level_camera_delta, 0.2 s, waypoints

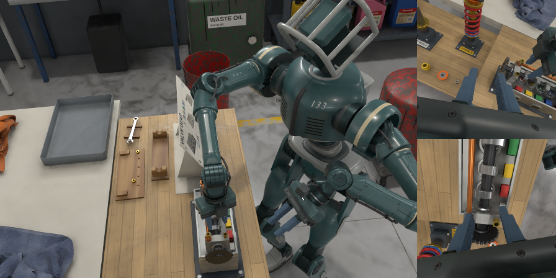R -29 1051 751, 0 100 1, 91 0 42, 40. L 130 924 641, -73 64 -25, -33 0 94, 29. Base. Camera 1257, -4 68 73, 100 5 0

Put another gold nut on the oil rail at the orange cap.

R461494539500486500500 L500500500500500500500 B500500500
